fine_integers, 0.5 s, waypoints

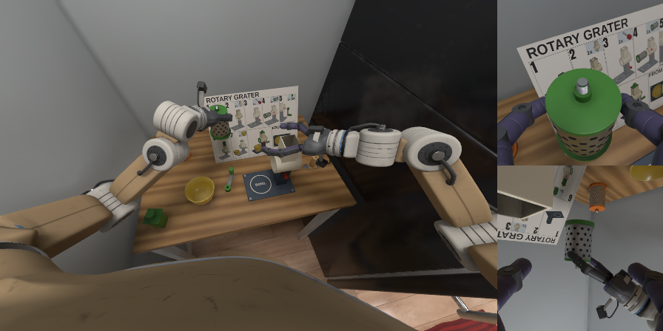R 441 -13 314, 38 84 -39, -91 42 0, 95, tips 0 -56 146, 0 56 147. L 532 191 303, 84 -4 -54, -5 -100 -1, 61, tips 0 42 146, 0 -35 146. Base. Camera 89 11 659, 57 9 -82, 15 -99 0
44084,-1307,31447,-11098,17265,7293,9516,0,-5623,14645,0,5553,14658,53176,19065,30254,27468,-761,14919,6053,0,4181,14579,0,-3532,14619,0,0,0

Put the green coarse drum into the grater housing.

44063,-1321,31449,-11103,17275,7286,9541,0,-5632,14643,0,5577,14655,47760,7631,33492,26231,-3285,14661,4585,0,1413,13994,0,308,13304,1,1,1
